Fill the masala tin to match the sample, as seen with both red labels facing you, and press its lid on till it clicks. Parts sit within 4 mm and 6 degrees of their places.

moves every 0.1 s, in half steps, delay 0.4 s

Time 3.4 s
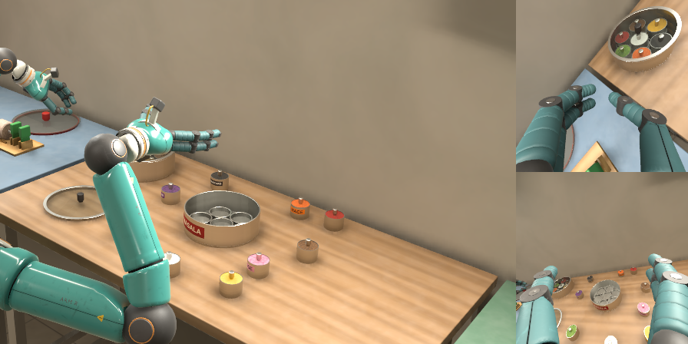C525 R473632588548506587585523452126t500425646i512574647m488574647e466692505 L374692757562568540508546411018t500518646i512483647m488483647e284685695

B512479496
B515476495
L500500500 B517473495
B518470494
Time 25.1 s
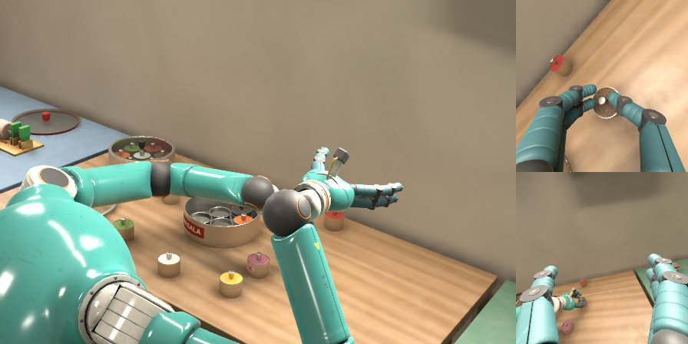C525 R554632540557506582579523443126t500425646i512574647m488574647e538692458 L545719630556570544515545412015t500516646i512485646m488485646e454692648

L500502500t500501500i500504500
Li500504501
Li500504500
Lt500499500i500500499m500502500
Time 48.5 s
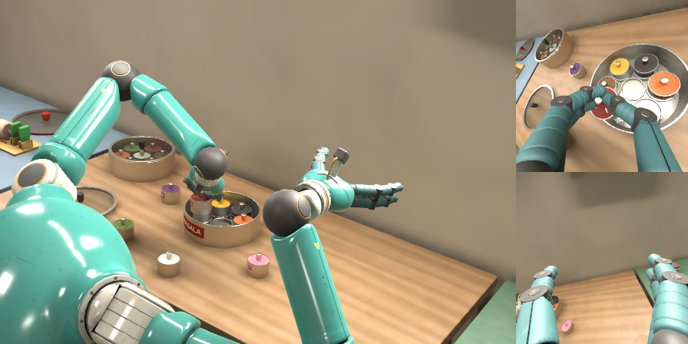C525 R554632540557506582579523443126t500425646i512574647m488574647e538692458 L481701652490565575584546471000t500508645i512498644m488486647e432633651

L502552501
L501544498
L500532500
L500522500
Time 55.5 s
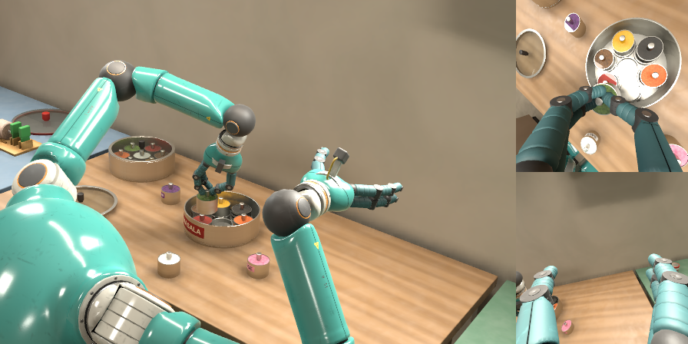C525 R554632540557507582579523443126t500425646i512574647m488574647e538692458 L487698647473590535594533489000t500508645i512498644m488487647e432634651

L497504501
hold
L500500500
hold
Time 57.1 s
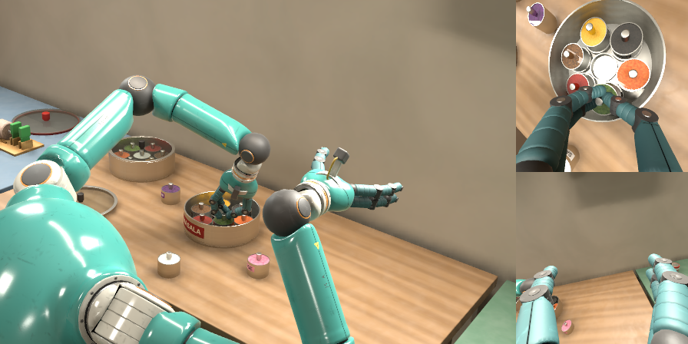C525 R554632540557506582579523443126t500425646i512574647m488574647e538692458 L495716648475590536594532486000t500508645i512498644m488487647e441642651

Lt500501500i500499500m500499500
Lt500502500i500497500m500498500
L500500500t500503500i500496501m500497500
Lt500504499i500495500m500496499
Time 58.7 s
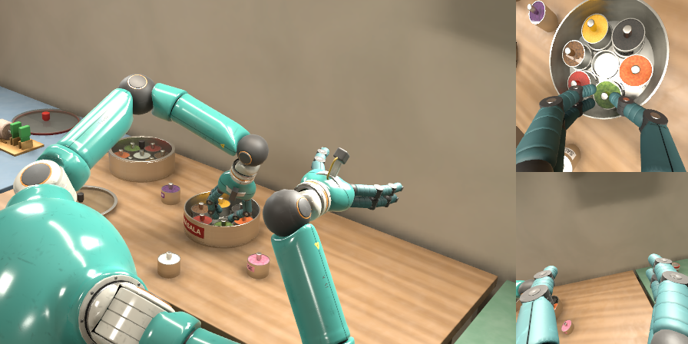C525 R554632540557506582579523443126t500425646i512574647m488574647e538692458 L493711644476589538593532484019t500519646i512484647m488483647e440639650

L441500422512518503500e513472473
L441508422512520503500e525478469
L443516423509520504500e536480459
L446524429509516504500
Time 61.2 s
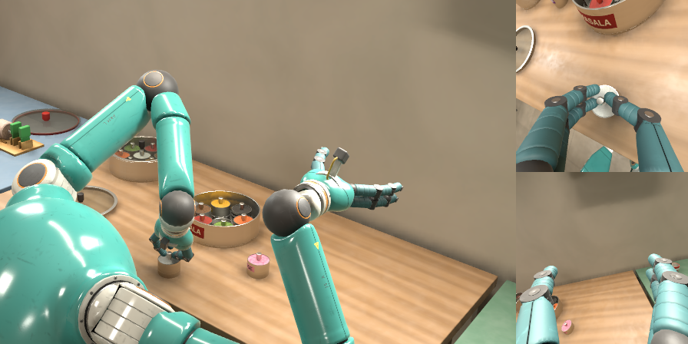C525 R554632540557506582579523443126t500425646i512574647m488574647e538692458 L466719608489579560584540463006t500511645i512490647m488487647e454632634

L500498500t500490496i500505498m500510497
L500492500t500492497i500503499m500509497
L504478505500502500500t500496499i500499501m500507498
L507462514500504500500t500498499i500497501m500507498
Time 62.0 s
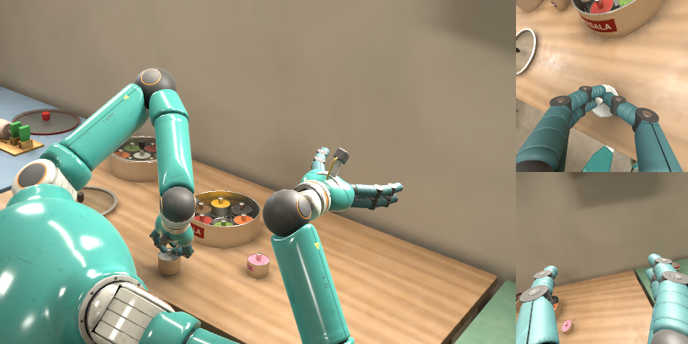C525 R554632540557506582579523443126t500425646i512574647m488574647e538692458 L466715610490579560583540461001t500509645i512496645m488487647e451630636

L544464587503528499500t500493497i500502499
L545472589502528501500t500492497i500502499m500508497e432516542
L546478591500526500500t500492497i500503499m500509497e437518535
L546482591501528498500t500491496m500510496e442522532
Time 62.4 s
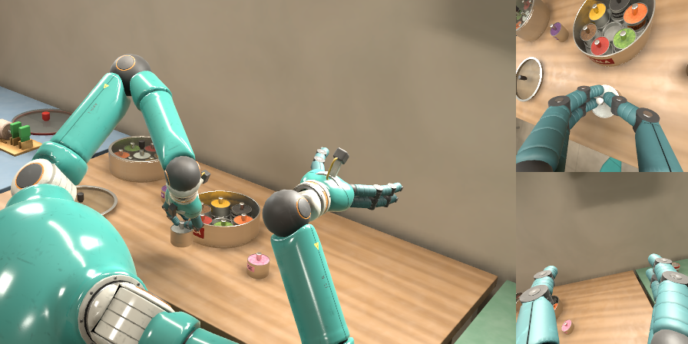C525 R554632540557506582579523443126t500425646i512574647m488574647e538692458 L474703624500579561576539448002t500510645i512495645m488487647e434628646

L546492591501528498500m500511496e449526527
L545500589501526498500
L536510570503520499500
L526518548
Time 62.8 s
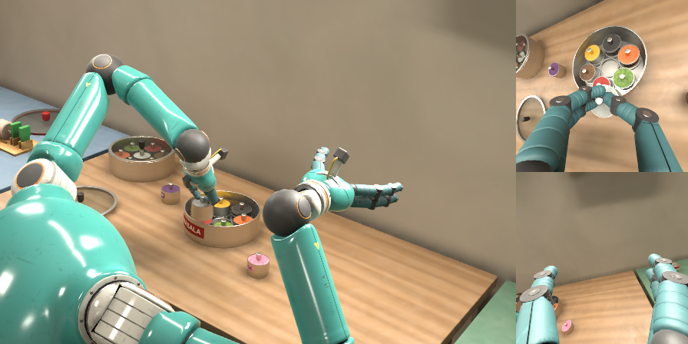C525 R554632540557506582579523443126t500425646i512574647m488574647e538692458 L483698642510580560565540436000t500509645i512497644m488487647e423631653

L515518521500504500500
L505512503
L501506498
hold
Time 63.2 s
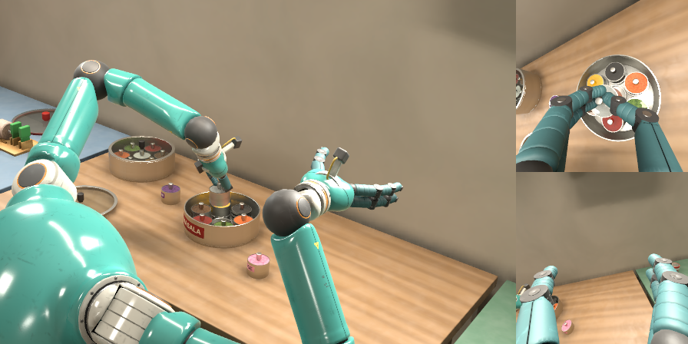C525 R554632540557506582579523443126t500425646i512574647m488574647e538692458 L492700661520579558554540426000t500509645i512498644m488487647e415637658

L500502500
hold
hold
hold
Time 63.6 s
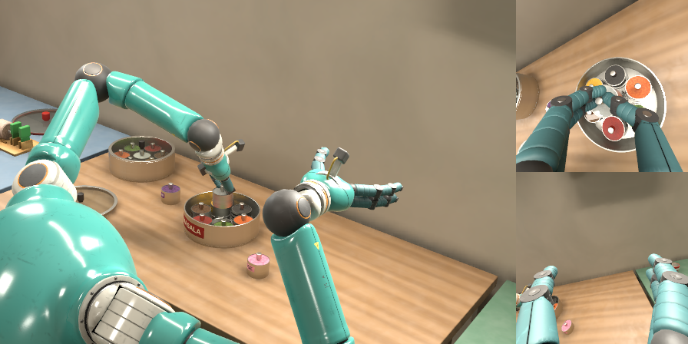C525 R554632540557506582579523443126t500425646i512574647m488574647e538692458 L493701661520579558553540426000t500509645i512498644m488487647e415638659

L500508500
L500518500
L500536500
L500548500
L500550500e511512505
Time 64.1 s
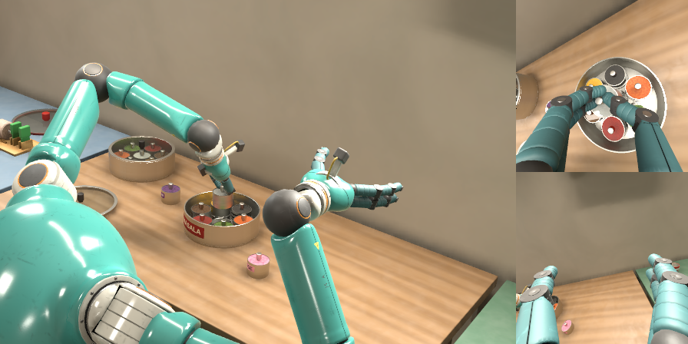C525 R554632540557506582579523443126t500425646i512574647m488574647e538692458 L493702661520579558553540426000t500509645i512498644m488487647e415638659

L500544500e512510503
L500532500e508508503
L498522499
L500512500
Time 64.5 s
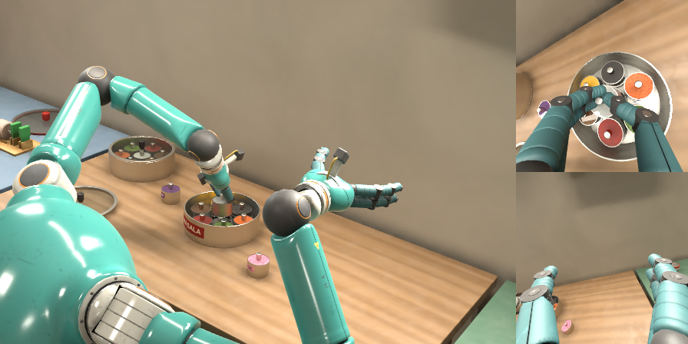C525 R554632540557506582579523443126t500425646i512574647m488574647e538692458 L493709661520579558554540426000t500509645i512498644m488487647e417641660

L500508500t500494498m500509497
L500506500t500498499m500503499
Lt500501500i500499500m500499500
Lt500502500i500497500m500498500
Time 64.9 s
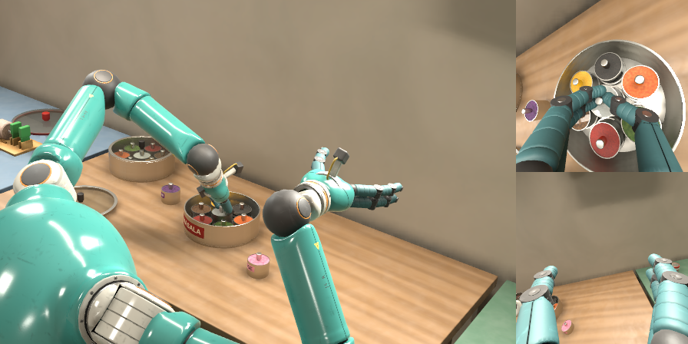C525 R554632540557506582579523443126t500425646i512574647m488574647e538692458 L493717661521579558553540426000t500509645i512498644m488487647e419643660

L500500500t500503500i500496501m500497500
Lt500504499i500495500m500496499
Lt500506500i500490501m500495499
Li500490501m500499499
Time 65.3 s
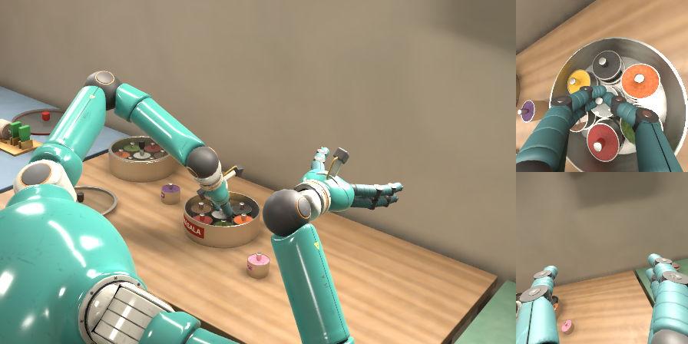C525 R554632540557506582579523443126t500425646i512574647m488574647e538692458 L493718661521579558553540426001t500510645i512498644m488486648e419643660

Lt500505501i500491502
L500500500t500508501i500492501m500499500
L500494500t500509501i500494501m500498500
L494484501t500509501
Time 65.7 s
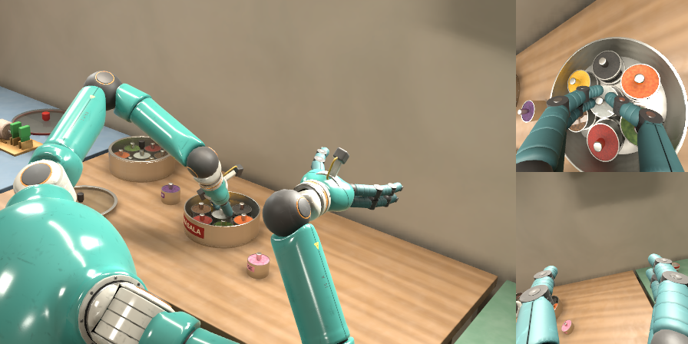C525 R554632540557506582579523443126t500425646i512574647m488574647e538692458 L493718661521579558553540426009t500513645i512492644m488482647e419643660

L478462505500492500500t500506501
L457444511501484498500t500500501
L434450517499476497500t500498500
L418466521499470497500t500497500
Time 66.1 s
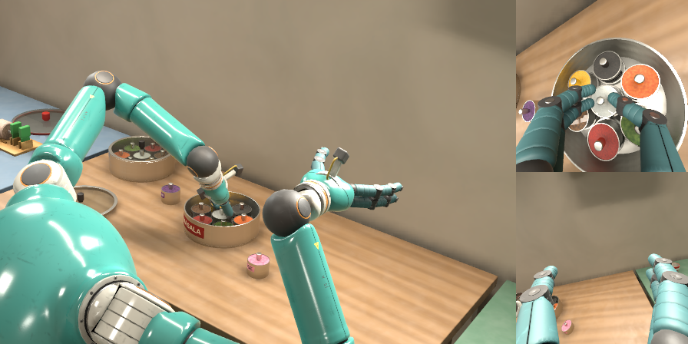C525 R554632540557506582579523443126t500425646i512574647m488574647e538692458 L493717661521579558553540426023t500521645i512481646m488481647e418643660

L409480523500466500500
L408490524500466500500e437506502
L408496524501468498500
L407500523501468498500
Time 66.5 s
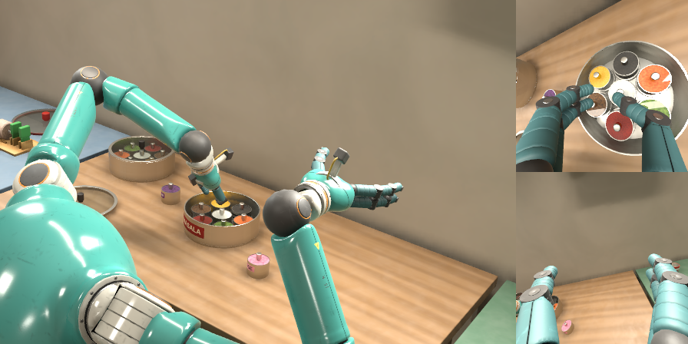C525 R554632540557506582579523443126t500425646i512574647m488574647e538692458 L484707664515579560562539432026t500523646i512480646m488480647e410641661

L406506525500466500500
L408508524500466500500
L408510524500468500500
L408512524499468497500
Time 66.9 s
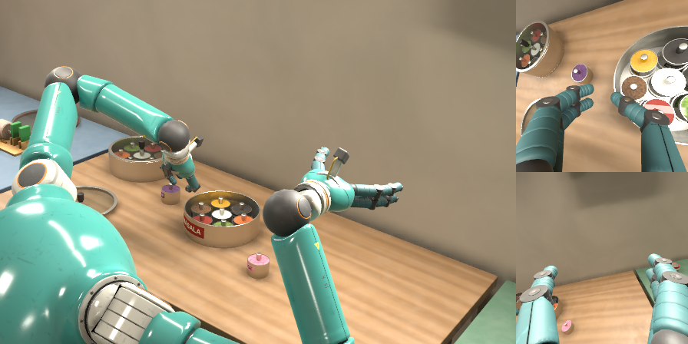C525 R554632540557506582579523443126t500425646i512574647m488574647e538692458 L463704669501579562577538450024t500521646i512480646m488480647e395643662

L407514526499466497500
L406516525500466500500
L409520523500468500500
L410522525501468498500
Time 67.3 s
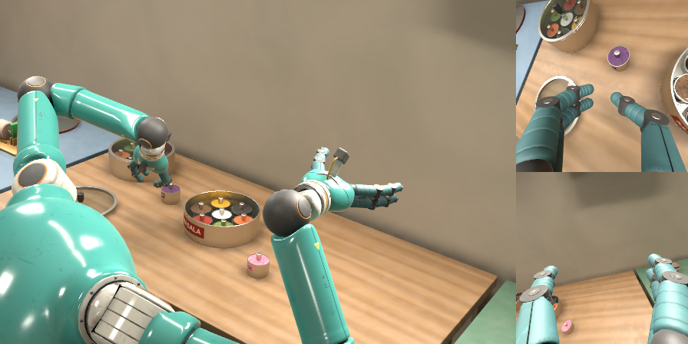C525 R554632540557506582579523443126t500425646i512574647m488574647e538692458 L439706675485579560589537473024t500521646i512480646m488480647e374652660

L410522525501468498500
L411524524501468498500e443510459
L427524517500478500500e456494462
L446522513500488500500e466492468
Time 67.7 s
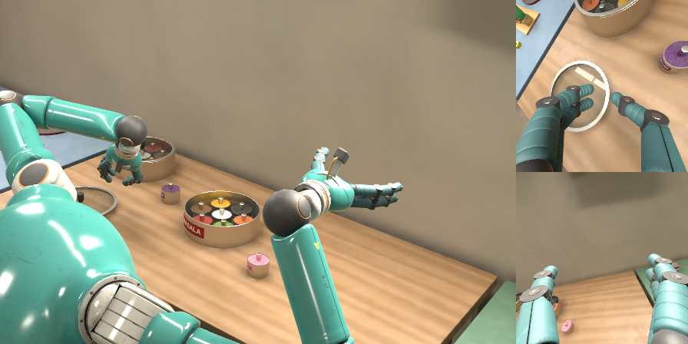C525 R554632540557506582579523443126t500425646i512574647m488574647e538692458 L421709680473579555593536493024t500521646i512480646m488480647e362658656

L474516507e483488482
L493510503e496490495
L502506501e502494501
hold
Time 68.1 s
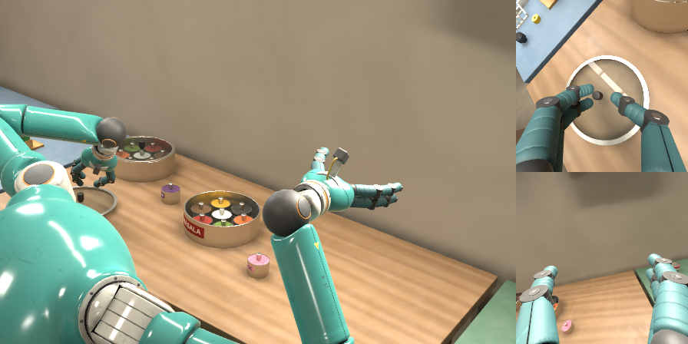C525 R554632540557506582579523443126t500425646i512574647m488574647e538692458 L402715685463579548593535514024t500521646i512480646m488480647e349661647

L500502500
hold
hold
L497512501
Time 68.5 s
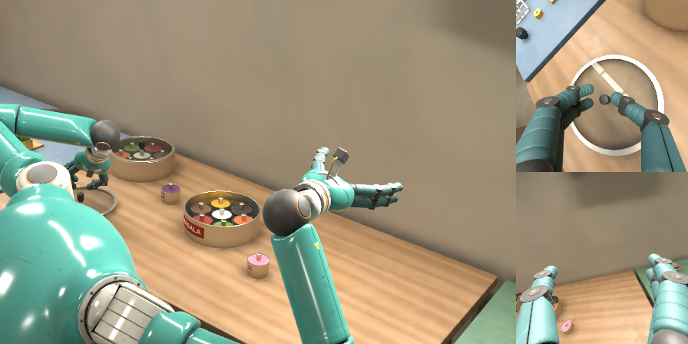C525 R554632540557506582579523443126t500425646i512574647m488574647e538692458 L398717686462579548593535516024t500521646i512480646m488480647e347659645

L494522501
L496528502
L497530501t500495500i500504500m500504500
L499522502t500494500m500505500
L500514500t500494500i500505500m500505500
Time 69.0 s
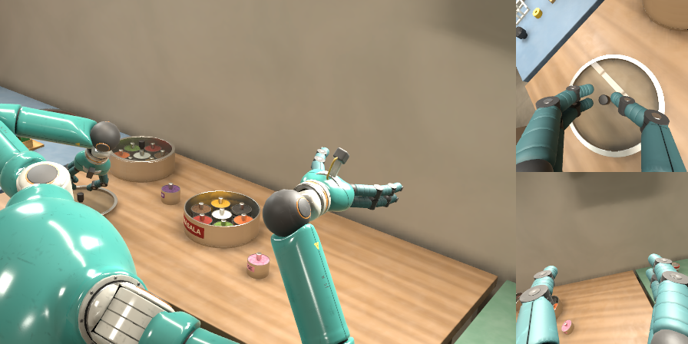C525 R554632540557506582579523443126t500425646i512574647m488574647e538692458 L398718686462579548593535516024t500521646i512480646m488480647e347659645

Lt500494500i500505500m500505500
L500502500t500494500i500505500m500505500
L500502500t500499500i500505500m500501500
Li500505500
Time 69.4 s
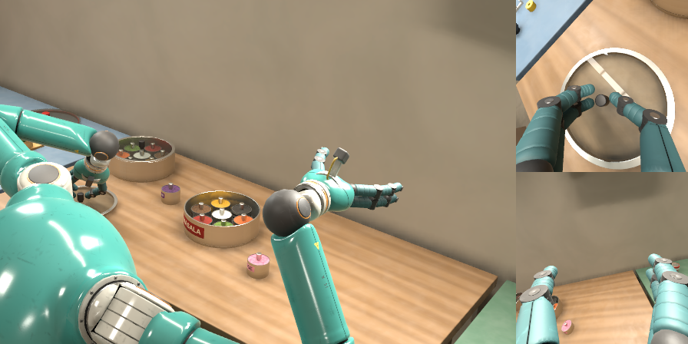C525 R554632540557506582579523443126t500425646i512574647m488574647e538692458 L397724686462579548592535516019t500518646i512483646m488482647e348659645

Lt500501499i500505500
Li500505500
Li500505500
L500498500t500495499i500502499m500504499
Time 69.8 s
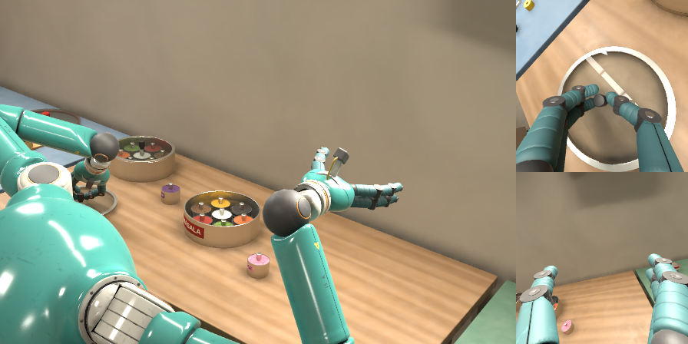C525 R554632540557506582579523443126t500425646i512574647m488574647e538692458 L398725686462579548593535516011t500514647i512488647m488484648e348658646

L501494498t500489496i500505497m500508497
L506482499t500484493i500508495m500512495
L516470498500502500500t500486494i500507496
L533458493500512500500t500490496i500503499m500511496
L554450487500522500500t500490496m500513495e518504516
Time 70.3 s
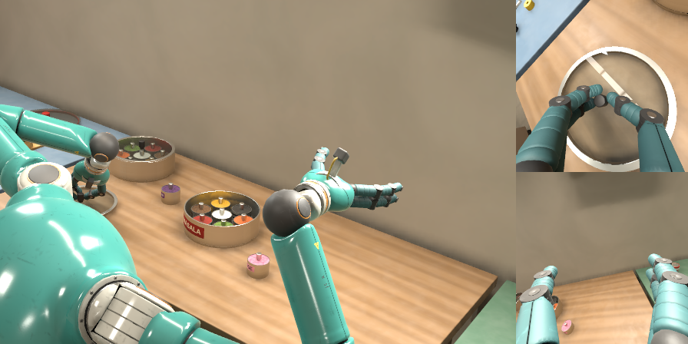C525 R554632540557506582579523443126t500425646i512574647m488574647e538692458 L397725686462579548592535516009t500515646i512493647m488485647e348658645

L567452484502528501500t500489495i500502500m500514495
L576458482502530501500t500487494i500504498m500515494
L577466480500532500500t500486494m500516494
L580470480500532500500
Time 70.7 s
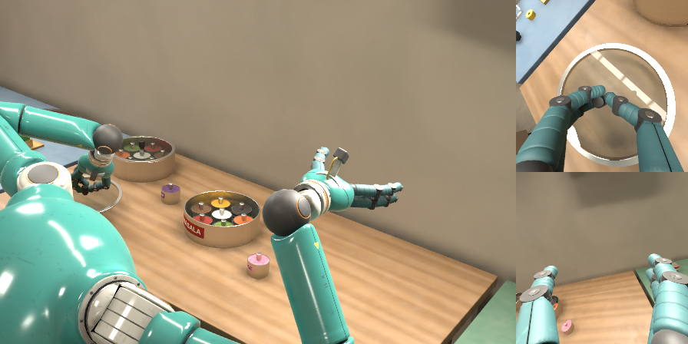C525 R554632540557506582579523443126t500425646i512574647m488574647e538692458 L403718685465580550593534510005t500512645i512496645m488484647e349658646

L580472480500532500500i500503499
L581474481500532500500
L582478479500532500500
L581480478500532500500
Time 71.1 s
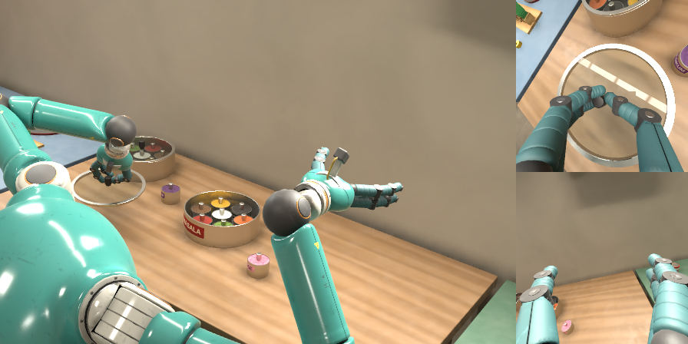C525 R554632540557506582579523443126t500425646i512574647m488574647e538692458 L420709681478579557593535488004t500511645i512497644m488484647e357657652

L581482478500532500500
L582484479500532500500i500502499m500517493
L583484478501532498500
L584486476501532498500e556482510
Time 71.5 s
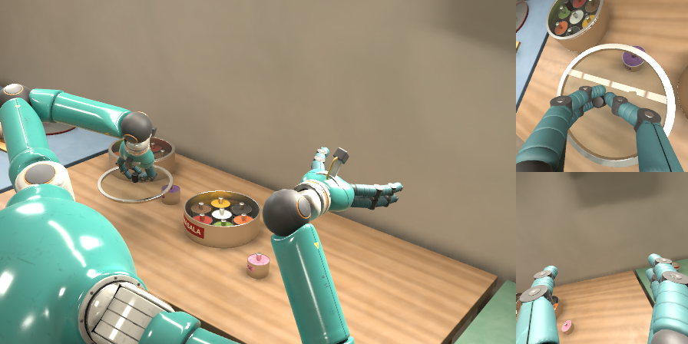C525 R554632540557506582579523443126t500425646i512574647m488574647e538692458 L438704676492579560587535466004t500511645i512497645m488484647e369654658

L583488478500532500500
L582490476500532500500
L582494476500532500500
L582498476501532498500
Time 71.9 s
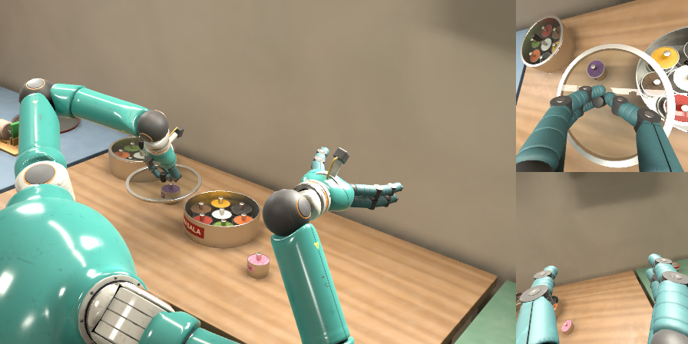C525 R554632540557506582579523443126t500425646i512574647m488574647e538692458 L457701671507579561576535446004t500511645i512497645m488484647e381651662

L582504476501532498500
L579510477500530500500
L559518483500520500500
L538524489498510499500
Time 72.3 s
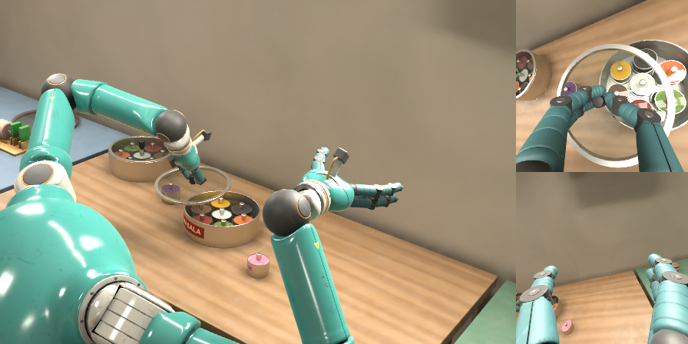C525 R554632540557506582579523443126t500425646i512574647m488574647e538692458 L476699666521579557561535429004t500511645i512497645m488484647e394647663

L518520495e516496498
L504512498i500501500m500518493e507494497
L498504499
hold
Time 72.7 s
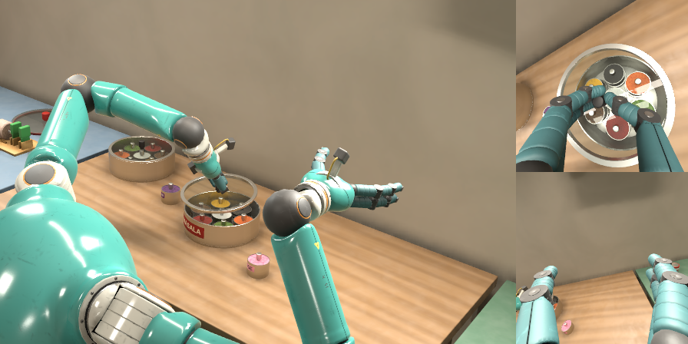C525 R554632540557507582579523443126t500425646i512574647m488574647e538692458 L491702662531579552547535419004t500511645i512497645m488484647e405647664

L499500502
hold
L500500500
hold
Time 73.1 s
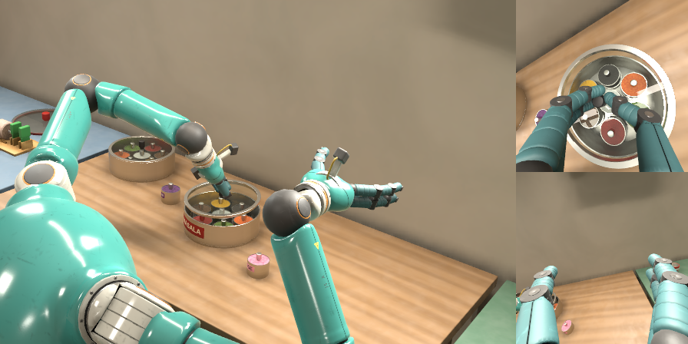C525 R554632540557506582579522443126t500425646i512574647m488574647e538692458 L493705661532580552546534418004t500511645i512496645m488484647e407647664

hold
L500506500
L500512500
L500518500
L500520500
L500518500t500487494m500519492
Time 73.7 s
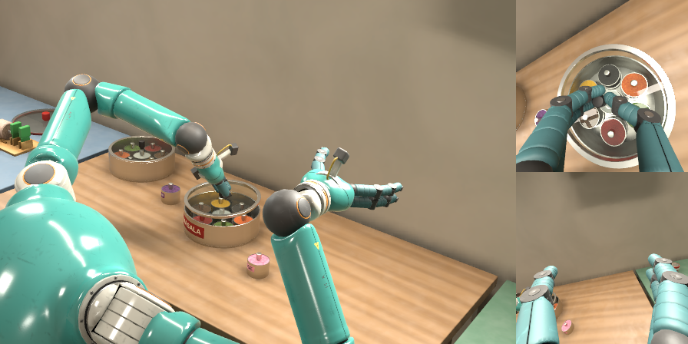C525 R554632540557506582579523443126t500425646i512574647m488574647e538692458 L493705661532580552546534418004t500511645i512496645m488484647e407647664

L500514500
L500510500
L500506500
L500504500
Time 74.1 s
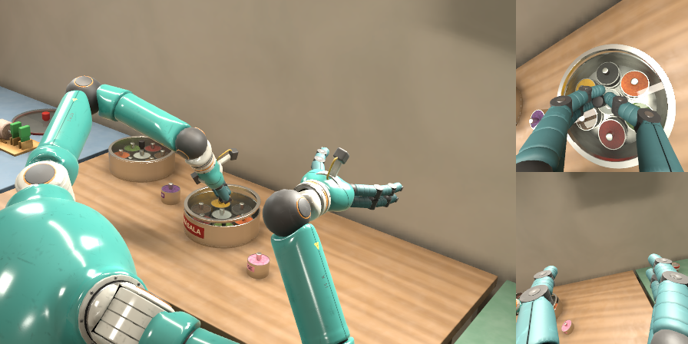C525 R554632540557506582579523443126t500425646i512574647m488574647e538692458 L493709661532580552546534418004t500511645i512496645m488484647e408649664

hold
hold
L500506500
L500512500
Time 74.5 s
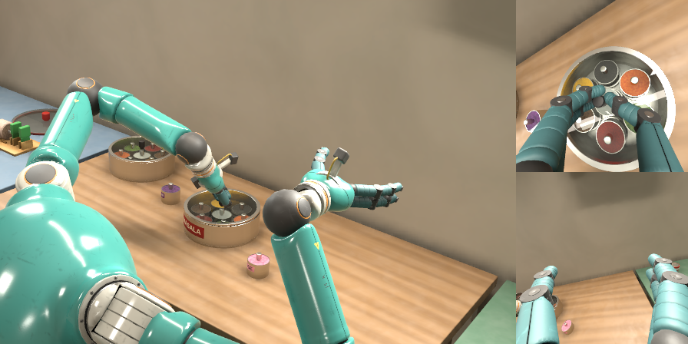C525 R554632540557506582579523443126t500425646i512574647m488574647e538692458 L493711661532579552546534418004t500511645i512497645m488484647e408649664

L498518499
L497524501
L497528501499500502500
L497532501i500507496m500515495
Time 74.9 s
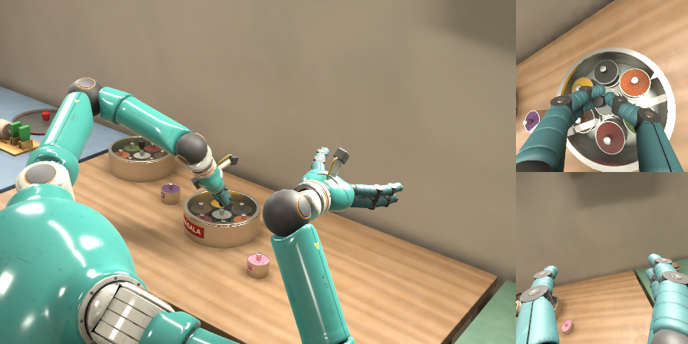C525 R554632540557506582579523443126t500425646i512574647m488574647e538692458 L493712661532579552546535418004t500511645i512496645m488484647e409650664

L496536502
L496536502
L495536504
hold
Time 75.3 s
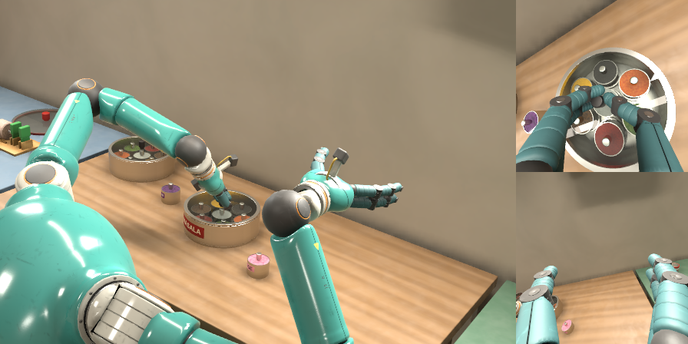C525 R553632540557506582579523443126t500425646i512574647m488574647e538692458 L493712661533578553547535419003t500509644i512496645m488483647e409650664

hold
L492526505t500493498i500507498m500517496
L492516505t500496499i500505499m500515497
L492506505t500497499i500504499m500513497
